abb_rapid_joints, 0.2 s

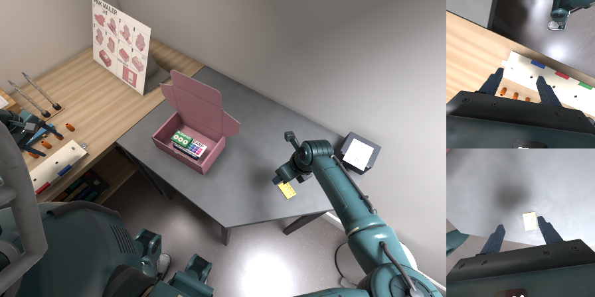R joints 98 59 -114 93 98 -65 -25, 496 -322 935, 9 14 -99, 83 -56 0, 69. L joints 100 115 -106 126 86 -78 -82, 264 456 961, 14 -9 -99, -99 6 -14, 70. Torso joints 435. Base. Camera 159 -250 1594, 46 21 -87, 41 -91 0
T_ROB_R: MoveAbsJ [98.0,59.3,-113.6,92.8,97.9,-64.7,-25.3], vmax, fine, tool0;
T_ROB_R: g_MoveTo 69.2;
T_ROB_L: MoveAbsJ [99.9,115.1,-105.9,126.2,86.2,-78.1,-82.1], vmax, fine, tool0;
T_ROB_L: g_MoveTo 69.7;
Set_torso [434.8];
Set_base [0.0,0.0,0.0];

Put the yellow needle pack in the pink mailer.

T_ROB_R: MoveAbsJ [96.0,60.8,-114.3,88.4,99.2,-62.3,-29.6], vmax, fine, tool0;
T_ROB_L: MoveAbsJ [99.9,115.0,-105.9,126.2,86.2,-78.1,-82.1], vmax, fine, tool0;
Set_base [0.1,0.0,0.0];
